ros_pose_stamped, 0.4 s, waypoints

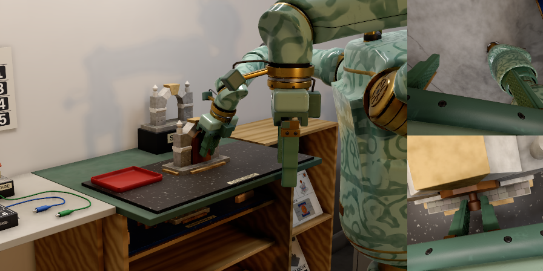R 492 -269 60, 33 -27 -91, -63 -77 0, 19. L 320 440 229, 0 0 -100, 0 -100 0, 110. Base. Camera 378 1256 468, 8 -97 -23, -100 -8 0
right_pose: {position: {x: 0.4919, y: -0.2693, z: 0.0603}, orientation: {x: 0.919, y: -0.329, z: 0.204, w: 0.074}}
right_gripper: {position: 0.0189}
left_pose: {position: {x: 0.3196, y: 0.4403, z: 0.2291}, orientation: {x: -1.000, y: 0.000, z: 0.000, w: 0.000}}
left_gripper: {position: 0.1100}
base: {forward: 0.0000, left: 0.0000, turn_left: 0.000}

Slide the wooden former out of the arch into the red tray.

right_pose: {position: {x: 0.4814, y: -0.2604, z: 0.0601}, orientation: {x: 0.919, y: -0.329, z: 0.203, w: 0.074}}
right_gripper: {position: 0.0110}
left_pose: {position: {x: 0.3197, y: 0.4404, z: 0.2290}, orientation: {x: -1.000, y: 0.000, z: 0.000, w: 0.000}}
